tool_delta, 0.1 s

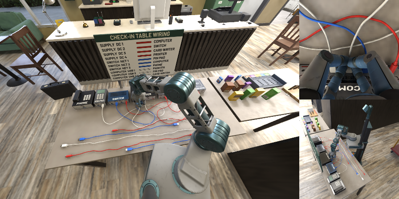R -84 681 469, -2 99 14, -82 -10 56, 10, tips 0 -10 153, 6 0 151, 0 19 160, -20 0 160. Base. Head 16 54. Camera 719, 0 81 59, 100 0 0

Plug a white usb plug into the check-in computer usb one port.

R500501500498498501490t500510494i486500490m500462476r537500476 B500500500
